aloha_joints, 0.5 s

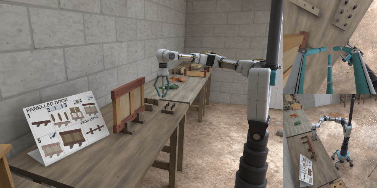R joints 97 27 -84 90 93 -98 -123, 641 -76 999, 0 0 -100, -99 -12 0, 26, tips 0 -19 199, 17 10 199, -17 10 200. Torso joints 328. Base. Camera -79 1221 1439, 55 -79 -28, -82 -57 0
[1.690, 0.465, -1.467, 1.572, 1.629, -1.704, -2.145, 0.15, 0.000, -0.019, 0.199, 0.017, 0.010, 0.199, -0.017, 0.010, 0.200, 0.328, 0.000, 0.000, 0.000]

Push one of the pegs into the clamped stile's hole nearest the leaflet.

[1.608, 0.613, -1.507, 1.506, 1.546, -1.626, -2.436, 0.15, 0.000, -0.019, 0.200, 0.016, 0.010, 0.200, -0.017, 0.010, 0.200, 0.329, 0.000, 0.000, 0.000]
